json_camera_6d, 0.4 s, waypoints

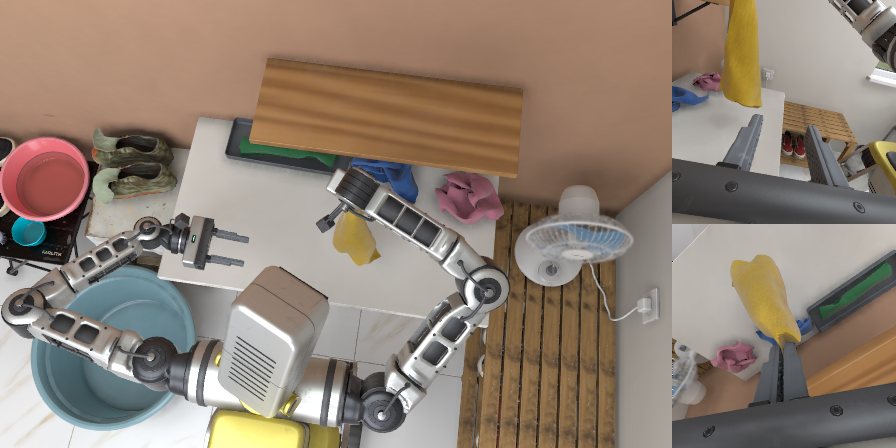R 42 -55 1256, 3 3 100, -85 -52 4, 3. L -216 62 1359, 98 20 10, -16 93 -32, 45. Base. Camera 2320, -2 -33 -94
{"right": {"position": [0.042, -0.055, 1.256], "rotation": [-0.522, 0.853, -0.013, -0.852, -0.521, 0.041], "gripper": 0.003}, "left": {"position": [-0.216, 0.062, 1.359], "rotation": [0.154, -0.302, -0.941, -0.157, 0.933, -0.325], "gripper": 0.045}, "base": [0.000, 0.000, 0.000]}

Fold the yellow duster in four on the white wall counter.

{"right": {"position": [0.038, -0.055, 1.256], "rotation": [-0.313, 0.946, 0.080, -0.947, -0.317, 0.043], "gripper": 0.004}, "left": {"position": [-0.216, 0.062, 1.359], "rotation": [0.154, -0.302, -0.941, -0.158, 0.933, -0.325], "gripper": 0.045}, "base": [0.000, 0.000, 0.000]}
